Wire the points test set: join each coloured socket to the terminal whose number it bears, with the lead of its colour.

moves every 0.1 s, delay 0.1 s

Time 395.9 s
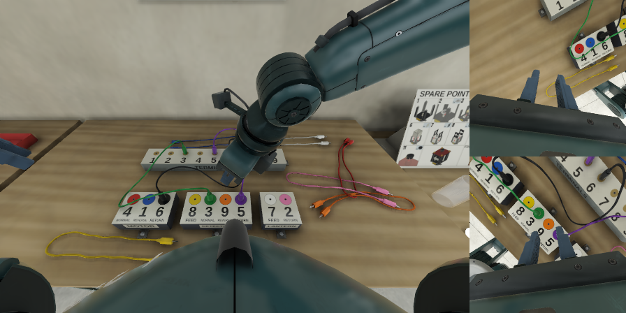C546 R497571302469594517550501587030e578484283 L396558302523594526575500434029e364545225 E500546

B474530500
B476527500
B481522500
B488514500
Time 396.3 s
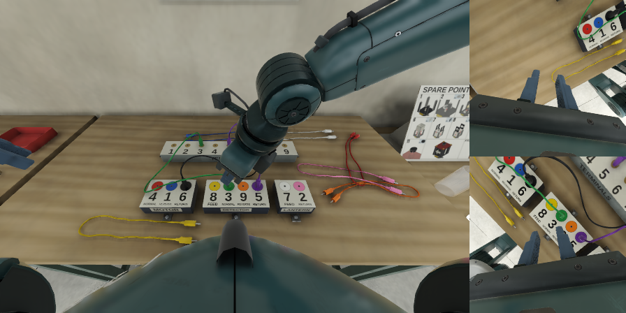C546 R497571302469594517550500587030e579484284 L396558303523594526575500434029e365545226 E500546

hold
hold
R503500501 B500500500
R509495502
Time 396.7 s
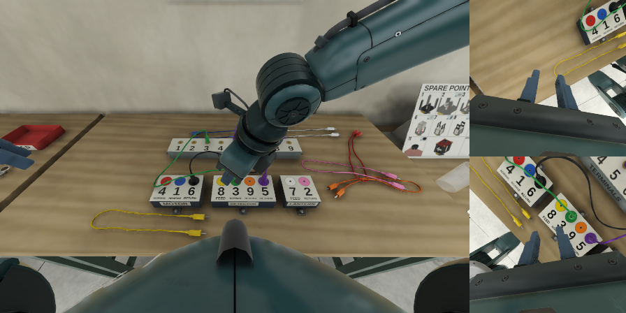C546 R497571302469594517550500587030e580484284 L396558303523594526575500434029e365545227 E500546

R519491503500500499500
R537490507497500495500
R551492510494500491500e537512487
R556495511493500488500e533512487
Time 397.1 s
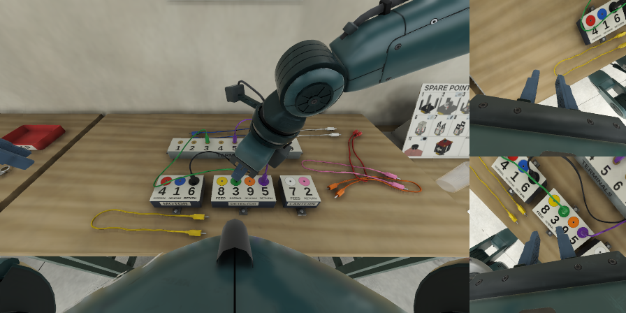C546 R508568305474595515550501587030e593488280 L396558303523594526575500434029e365545227 E500546

R557497511493500487500e527511488
R558499511492500486500e523510489
R559500512492500486500e518509490
R558502512492500485500e518514495
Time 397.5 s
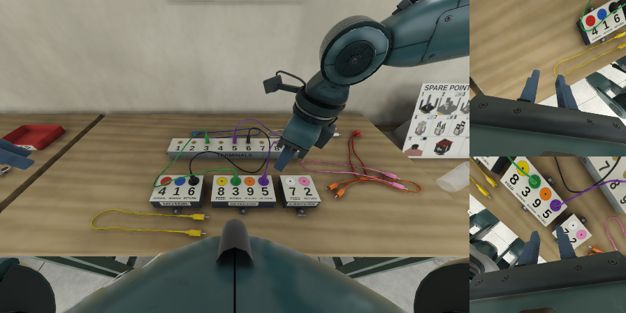C546 R532567309491600504550501587030e604492275 L396558303523594526575500434029e365545227 E500546

R558503512492500485500e518519499
R559504512492500485500e518524501
R559505512492500486500
R558506512492500486500
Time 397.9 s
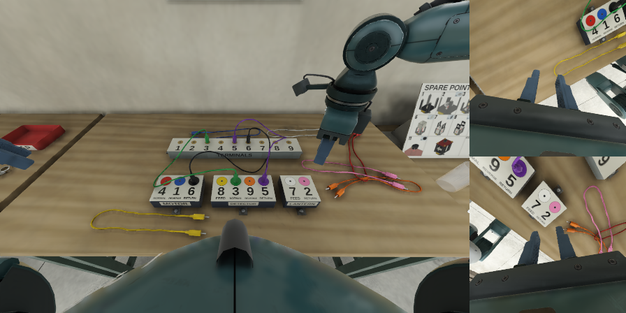C546 R556567314511599493550501587030e612501275 L396557302523594526575500434029e365545227 E500546

R558507512492500485500
R558509512492500485500e503505501
R558511512493500485500e502504502
R557512511493500485500e504511504
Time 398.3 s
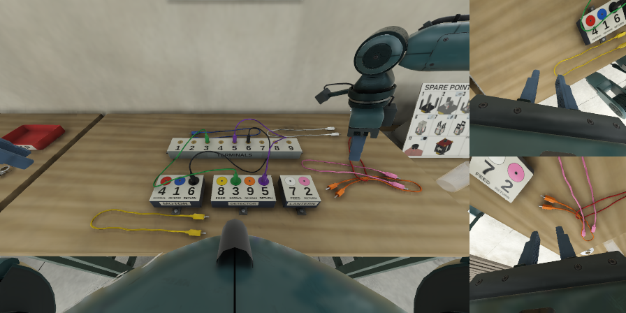C546 R580571319530593481550501586030e614504275 L396557303523594526575500434029e365545227 E500546

R556515511492499486500e504517507
R555519512492500486500
R553522512493500485500
R548527510493500485500e499521514
